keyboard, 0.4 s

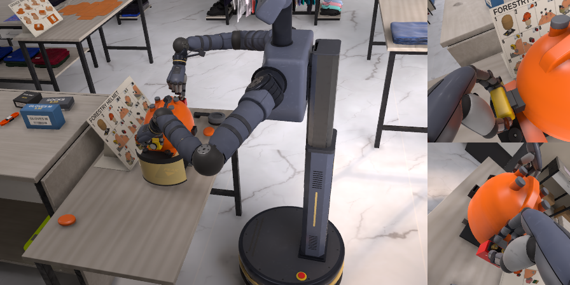R -222 895 1634, 0 100 -2, -26 -2 -97, 6, tips 15 32 124, 16 61 125, 7 44 65, -10 42 58, -21 41 53. L -321 927 1335, 11 93 36, 97 -1 -26, 47, tips 14 -17 124, 23 -79 125, 5 -79 125, -10 -43 56, -22 -42 51. Base. Camera 1163, -5 58 81, 100 9 0

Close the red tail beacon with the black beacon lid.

R> r12 thumb 0 -1 0 middle 0 0 4 ring 0 -1 5 little 0 -1 3 L> x15
